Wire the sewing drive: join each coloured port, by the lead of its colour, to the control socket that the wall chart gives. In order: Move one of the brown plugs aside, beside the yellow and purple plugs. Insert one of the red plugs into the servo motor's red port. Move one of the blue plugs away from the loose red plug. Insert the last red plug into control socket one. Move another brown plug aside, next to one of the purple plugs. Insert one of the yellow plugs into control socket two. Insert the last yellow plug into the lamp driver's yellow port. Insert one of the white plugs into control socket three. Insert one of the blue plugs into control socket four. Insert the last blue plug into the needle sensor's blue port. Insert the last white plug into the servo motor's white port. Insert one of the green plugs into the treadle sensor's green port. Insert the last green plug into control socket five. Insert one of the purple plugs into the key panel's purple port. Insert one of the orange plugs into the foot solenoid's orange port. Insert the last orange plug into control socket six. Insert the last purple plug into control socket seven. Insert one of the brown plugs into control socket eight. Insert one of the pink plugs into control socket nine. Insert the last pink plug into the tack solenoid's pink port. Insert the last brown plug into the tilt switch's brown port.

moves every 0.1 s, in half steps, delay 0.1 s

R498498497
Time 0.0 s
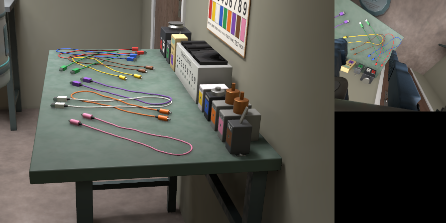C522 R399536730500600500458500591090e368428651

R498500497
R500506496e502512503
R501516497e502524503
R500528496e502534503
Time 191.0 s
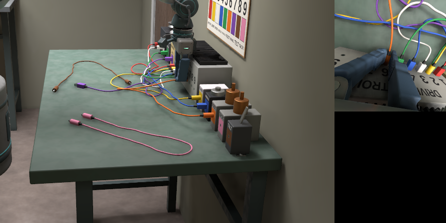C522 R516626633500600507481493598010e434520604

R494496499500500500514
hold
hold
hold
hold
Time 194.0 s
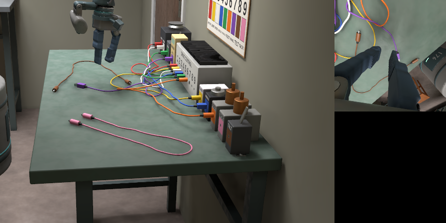C522 R445612631492599493425489435025e391482602

R435496499498436501500
R451496498498452501500
R468496499499470503500
R486498500499486503500
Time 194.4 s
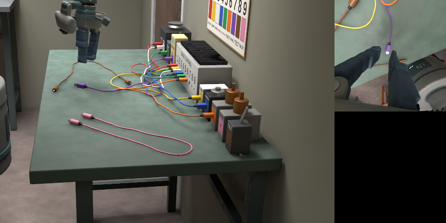C522 R435612631495599489453488413025e384479601

hold
R497498499500500500500
hold
R498500497
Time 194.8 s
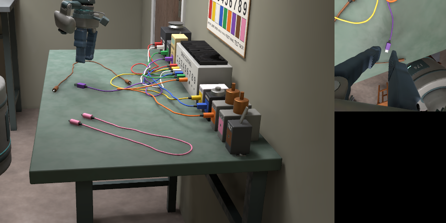C522 R434612631494599489455488412025e383479601

R500512496
R498526494
R498548489500498500500
R499566487
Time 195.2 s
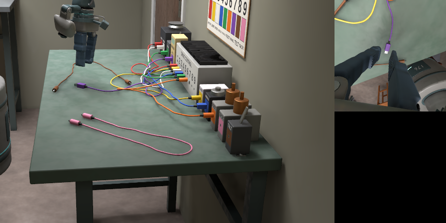C522 R434618630494599489455487412025e387481603

R497570485500498500500
R498562489
R498546494
R498532497
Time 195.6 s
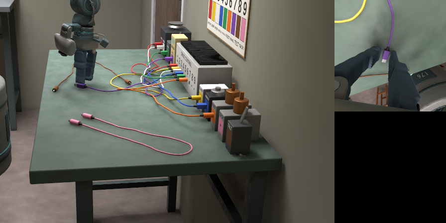C522 R434630628494599489456487411025e394485607

R499518498
R500508500
R498502501
R498502501502500499476
hold
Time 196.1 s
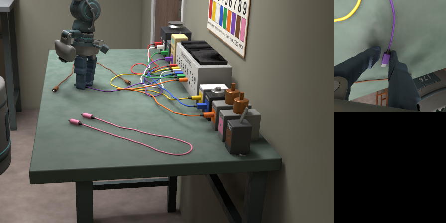C522 R434634628494599489456487411025e397488609

hold
hold
hold
hold
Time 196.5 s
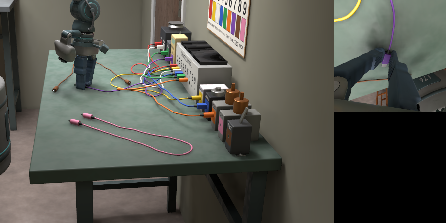C522 R434634628495599489456488411015e397487609

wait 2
R498488501
R500474500
R499450498500502500500
R505434497500506500500
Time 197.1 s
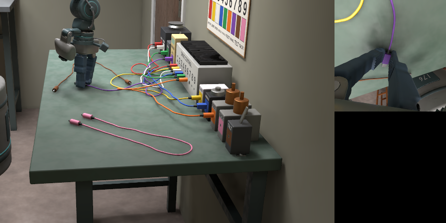C522 R435631628495599489456488411015e394485607

R519436497500522500500
R537454495498540501500
R556474495498556501500
R567486493498566501500
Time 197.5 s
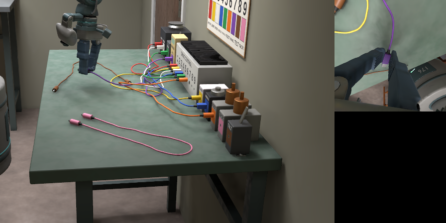C522 R440619627492599490438487422015e393483603

R569492493500572500500
R569494493500574500500
R569494493500574500500
R571494495500574500500
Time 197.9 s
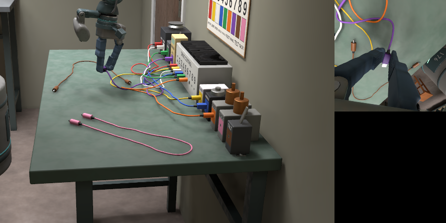C522 R455618626487599495408486464015e402488601

R572492494500574500500
R572492494500574500500
R572494494500574500500
R572494494500574500500
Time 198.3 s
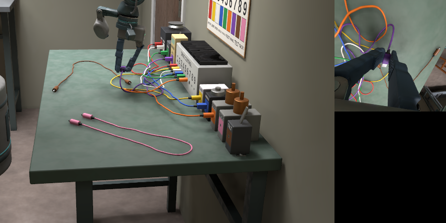C522 R471617625485599502403485517015e411493599

R572494494502574499500
R571492495502574499500
R571492495502574499500
R573492495502572499500
